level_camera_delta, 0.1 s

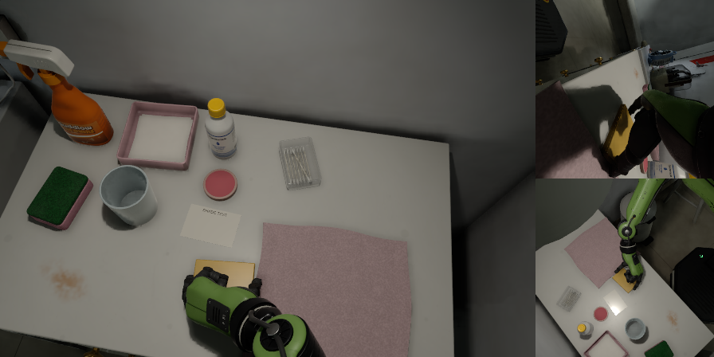R -75 666 156, 4 79 61, -100 -2 9, 62, tips 11 -6 123, 15 98 125, 6 44 67, -10 41 59. Camera 677, 0 89 45, 100 1 0

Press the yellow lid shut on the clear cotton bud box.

R500496500500500501485t505529502i501473502m501500498r500501498
